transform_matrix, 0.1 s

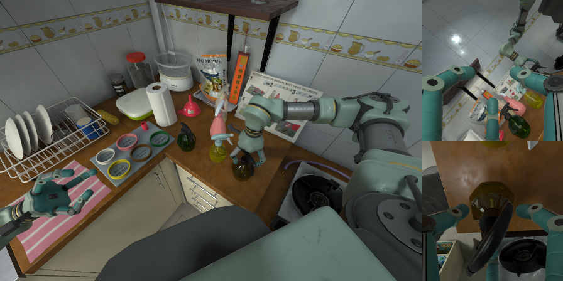R 390 -304 137, -1 0 -100, -4 -100 0, 74, tips 0 -45 146, 38 23 146, -39 22 146. L 399 199 298, -4 -93 37, -91 -12 -41, 56, tips 0 36 146, 31 -18 147, -32 -18 146. Base. Head -22 49. Camera 98 -30 673, 61 -25 -75, -38 -92 0
right matrix: 0.999 -0.043 -0.005 0.390 -0.043 -0.999 -0.001 -0.304 -0.005 0.001 -1.000 0.137; gripper: 0.074; thumb: 0.000 -0.045 0.146; index: 0.038 0.023 0.146; middle: -0.039 0.022 0.146
left matrix: -0.422 -0.905 -0.044 0.399 0.349 -0.118 -0.929 0.199 0.836 -0.408 0.366 0.298; gripper: 0.056; thumb: 0.000 0.036 0.146; index: 0.031 -0.018 0.147; middle: -0.032 -0.018 0.146
base: 0.000 0.000 0.000
head: -0.390 0.850

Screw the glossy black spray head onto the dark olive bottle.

right matrix: 0.999 -0.043 -0.002 0.390 -0.043 -0.999 -0.001 -0.304 -0.002 0.001 -1.000 0.134; thumb: 0.000 -0.045 0.147; index: 0.039 0.023 0.146; middle: -0.039 0.023 0.146
left matrix: -0.422 -0.905 -0.044 0.399 0.349 -0.118 -0.930 0.199 0.837 -0.408 0.366 0.298; thumb: 0.000 0.037 0.147; index: 0.031 -0.019 0.147
